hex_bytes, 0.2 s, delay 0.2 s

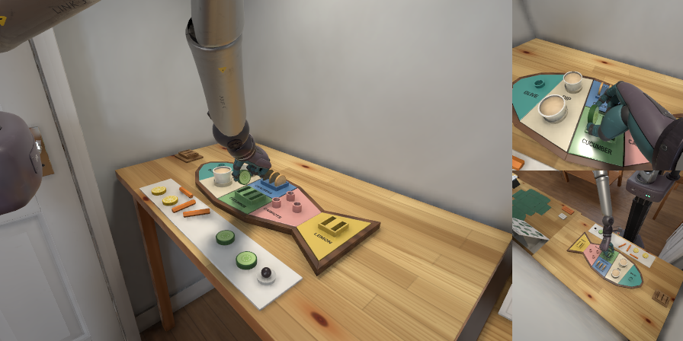R -39 331 720, -30 88 36, 77 0 64, 24, tips 15 19 124, 15 72 125, 6 45 65, -10 42 57, -22 41 52. Base. Camera 413, -1 40 91, 100 2 0

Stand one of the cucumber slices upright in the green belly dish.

7B57F68827ED82E818E7E800800800800800800800800800800800800800800800800800800
